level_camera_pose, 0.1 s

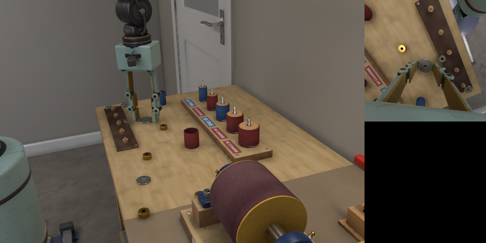R -154 476 1142, 0 100 0, -95 0 31, 57. Base. Camera 1300, -3 41 91, 100 6 0
R461619536500600500405500531057 B500500500

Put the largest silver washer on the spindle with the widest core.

R461619536500600500405500531045
